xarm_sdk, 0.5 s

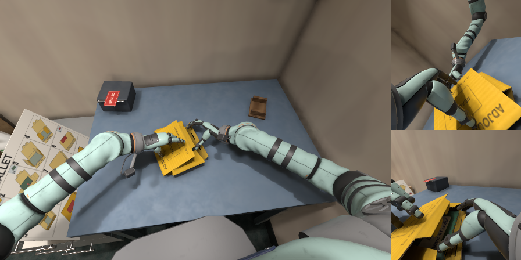R 456 -132 812, -1 79 -61, 100 1 0, 81, tips 13 -4 104, 17 90 100, 4 98 96. L 421 -56 844, 5 -50 -87, -10 86 -50, 55, tips 12 11 103, 14 -77 106, 5 -37 62. Base. Head -17 50. Camera 113 -22 1390, 54 -19 -82, -29 -96 3
right.set_servo_cartesian([456.2, -131.9, 812.2, -179.9, -52.4, 90.6])
right.set_gripper_position(850)
right.move_thumb(12.9, -4.0, 103.5)
right.move_index(17.1, 89.5, 99.7)
right.move_middle(3.8, 97.9, 96.4)
left.set_servo_cartesian([421.1, -55.6, 844.4, -150.0, -0.1, -173.6])
left.set_gripper_position(579)
left.move_thumb(11.8, 10.5, 103.1)
left.move_index(13.7, -77.5, 106.4)
left.move_middle(5.4, -36.5, 62.3)
base.move(0.0, 0.0, 0.0)
head.move(-16.9, 50.2)

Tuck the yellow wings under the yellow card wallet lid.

right.set_servo_cartesian([454.7, -139.0, 813.7, -179.8, -54.4, 83.8])
right.move_thumb(12.7, -19.6, 98.6)
right.move_index(18.0, 97.7, 99.5)
right.move_middle(3.8, 98.8, 100.1)
left.set_servo_cartesian([424.6, -69.1, 836.9, -143.9, -0.3, -174.4])
left.set_gripper_position(642)
left.move_thumb(12.6, 10.8, 103.2)
left.move_index(13.0, -89.3, 103.5)
left.move_middle(5.2, -36.4, 62.1)
base.move(-0.1, 0.0, 0.0)
head.move(-16.8, 50.1)
